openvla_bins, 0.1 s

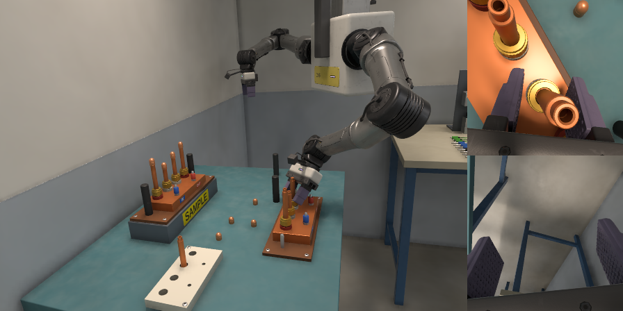R 76 -312 1618, 8 95 30, -19 -28 94, 94. L 186 131 1013, -48 87 -8, -54 -22 81, 41. Base. Camera 519, -8 -95 -30

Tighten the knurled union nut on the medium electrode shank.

128 128 128 128 128 128 255 128 128 128 124 86 115 111 128 128 128
